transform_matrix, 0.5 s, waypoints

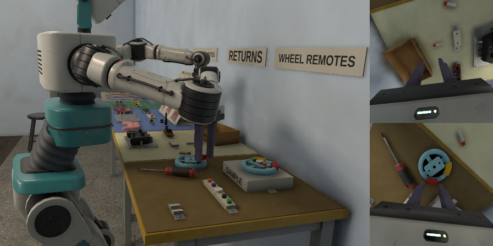R 395 -245 49, -1 0 -100, 95 31 0, 46. L 548 70 95, 0 0 -100, -96 27 0, 48. Base. Camera -132 -1104 379, 45 86 -22, 89 -46 4
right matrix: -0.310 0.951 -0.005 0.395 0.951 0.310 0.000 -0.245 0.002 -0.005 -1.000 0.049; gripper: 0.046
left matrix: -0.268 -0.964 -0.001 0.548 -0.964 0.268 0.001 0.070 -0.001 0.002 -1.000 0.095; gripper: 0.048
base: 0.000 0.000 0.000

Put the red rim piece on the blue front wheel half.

right matrix: -0.317 0.948 0.004 0.396 0.948 0.317 0.002 -0.246 0.001 0.005 -1.000 0.036; gripper: 0.041
left matrix: -0.267 -0.964 -0.001 0.548 -0.964 0.267 0.001 0.071 -0.001 0.002 -1.000 0.095
